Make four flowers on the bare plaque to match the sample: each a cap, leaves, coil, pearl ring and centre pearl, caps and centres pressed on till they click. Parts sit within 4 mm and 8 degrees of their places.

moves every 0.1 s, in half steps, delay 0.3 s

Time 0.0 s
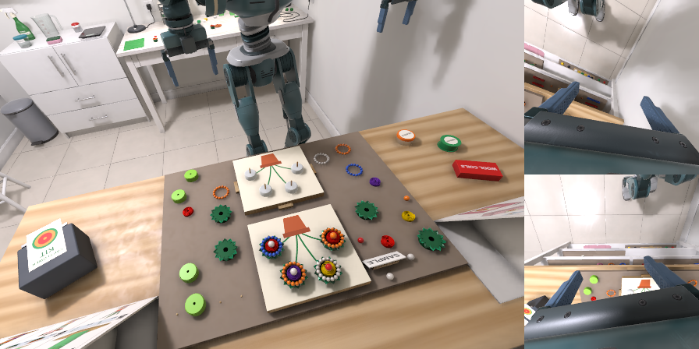C547 R447583427500600500590500544110e388516472 L613585498500600499590500544110e628546570

hold
B503498499
B510494495
B519488491
B529482486
B538477482
B545473479
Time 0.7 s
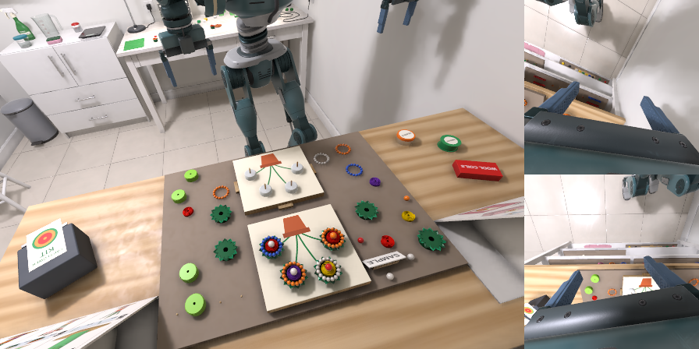C547 R446582425500600499590500543110e387516470 L612585494500600499590500543110e628546568

B550469477
B553467475
B555465473
B555465473
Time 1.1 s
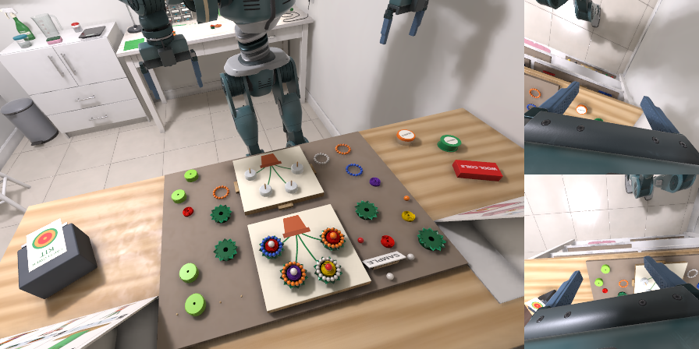C547 R437583407500600499593500538110e381516458 L607585467500600499593500538110e627546543

B554466474
B551468476
B547471478
B540475481
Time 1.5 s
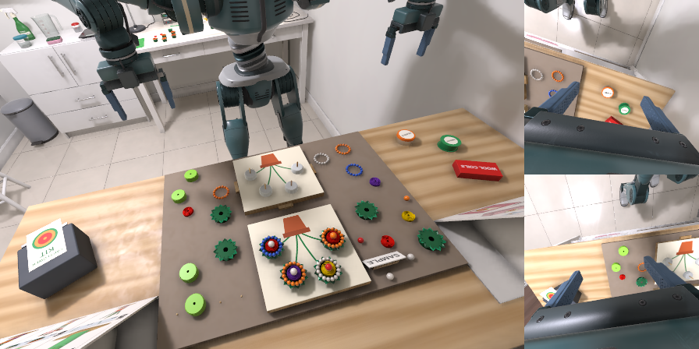C547 R422583384500600499595500530110e371516439 L596585429500600499595500530110e622547504

B532480484
B524486488
B515492493
hold
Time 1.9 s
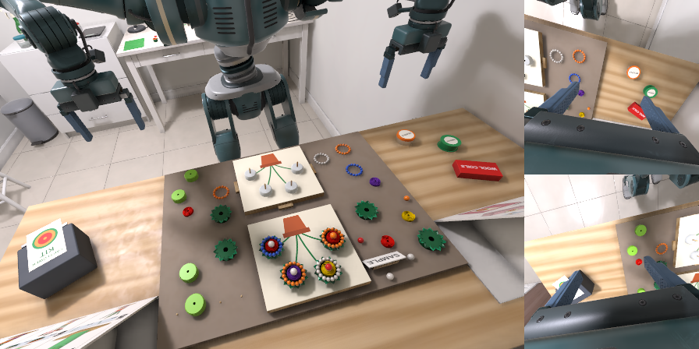C547 R410583367500600500597500525110e361516423 L587585403500600500597500525110e616547471

hold
hold
hold
hold
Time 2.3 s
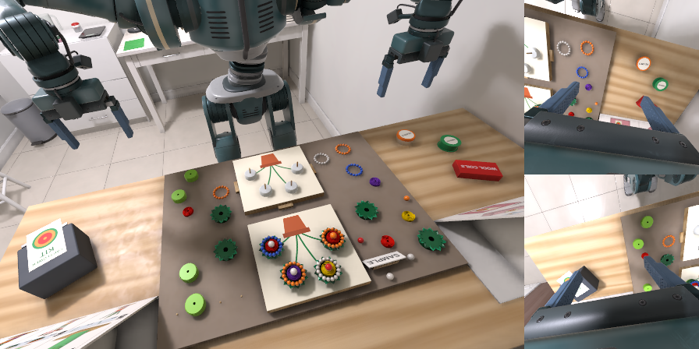C547 R405583361500600500597500522110e357516418 L583585392500600500597500522110e614547460

hold
hold
R500502500 L500502500
R500512500e500512500 L500512500e500512500
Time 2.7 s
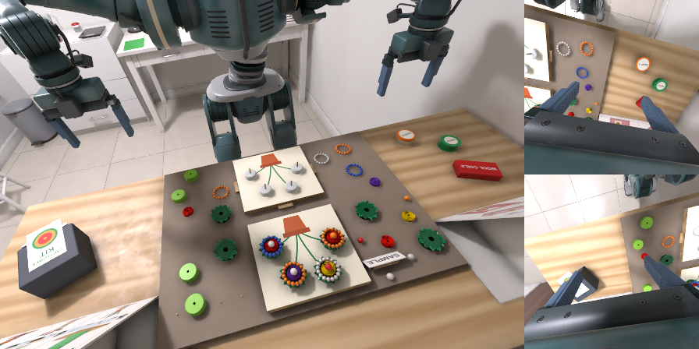C547 R405583362500600499597500522110e357516419 L583585393500600499597500522110e614546460

R500528500e500528500 L500526500e500528500
R500542500e500540500 L500540500e500540500
R500550500e499544498 L500550500e501544502
R500546500e499542498 L500548500e501542502
R500542500e500540500 L500542500e500538500
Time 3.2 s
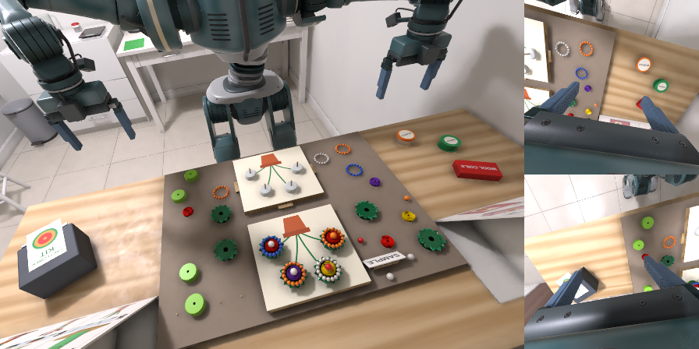C547 R405586362500600499597500522110e357519418 L583588393500600499597500522110e614549460

R500540500e500540500 L500540500e500540500
R500534500e501538502 L500534500e500538500
R500520500e501530502 L500520500e499530498
hold
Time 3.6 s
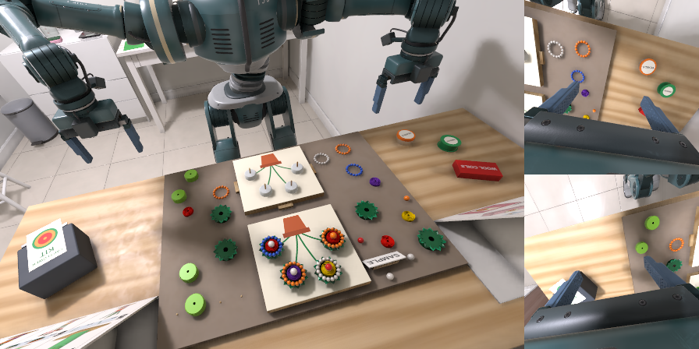C547 R405596361500600499597500522110e357529418 L583598393500600499597500522110e614558460

L500500500
hold
hold
hold
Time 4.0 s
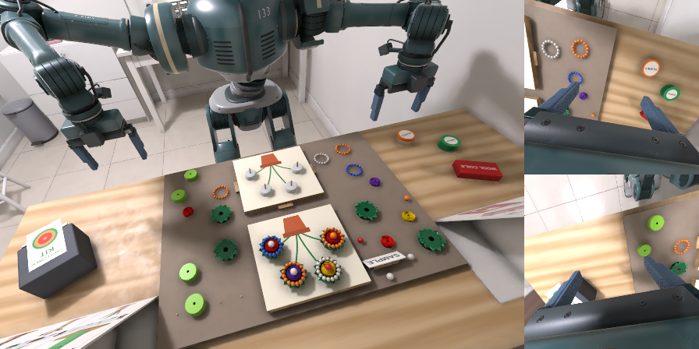C547 R405601362500600500597500522110e357535418 L583603393500600499597500522110e614565460

hold
L499500498499504498500
L498500496497508497500
L495498493494514496500
L494498490493520494500
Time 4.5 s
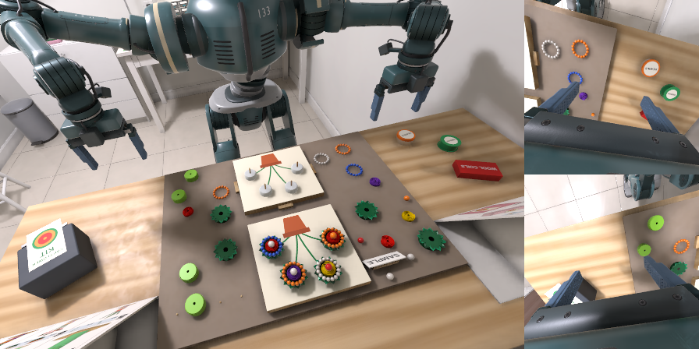C547 R405601362500600499597500522110e357535418 L583603393500600499598500522110e614565460

L492498486490526491500
L490496482489532489500
L488494481486536486500
L486492476484542483500
